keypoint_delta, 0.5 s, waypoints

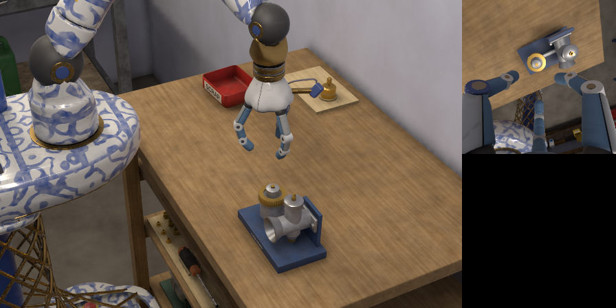R 73 881 1224, 3 100 -6, -49 -4 -87, 64, tips 0 -45 146, 32 19 146, -32 19 146. Base. Camera 1094, 0 60 80, 100 0 0

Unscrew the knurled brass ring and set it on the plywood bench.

R505531502549494422454507570t500502500i504503501m496502501 B500500500
